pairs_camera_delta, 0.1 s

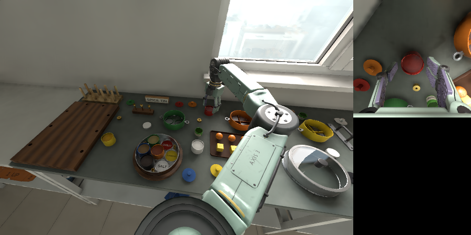R 198 -66 777, 0 71 70, 62 55 -56, 70. Base. Camera 552, 0 -71 -70

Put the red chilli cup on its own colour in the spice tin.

position x=+1 y=+6 z=+6 rotation rx=+0.1 ry=+0.1 rz=+0.0 | base forward=+0 left=+0 turn_left=+0.0
